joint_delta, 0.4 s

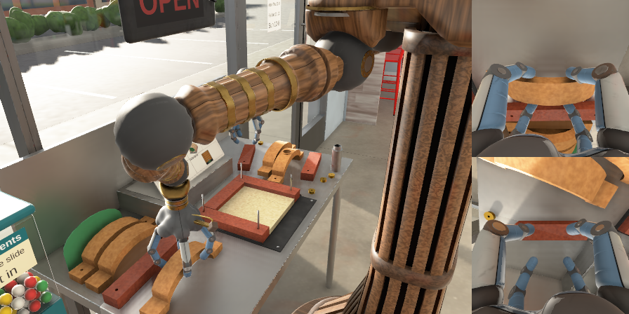R joints 62 72 -102 97 70 -81 -27, 661 -373 119, 0 0 -100, 42 91 0, 93, tips 0 -56 179, 56 0 178, 0 56 179, -56 0 179. L joints 76 90 -131 125 64 -58 13, 439 403 79, 0 0 -100, -72 69 0, 92, tips 0 55 178, 54 1 178, 0 -56 179, -56 0 179. Torso joints 450. Base. Camera -125 1025 787, 47 -77 -43, -86 -50 -4

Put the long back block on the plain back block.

Rt500500500i500500500m500499500r500500500 L502508508508508497500499t500500500i500500500m500502500r502500500 B500500500
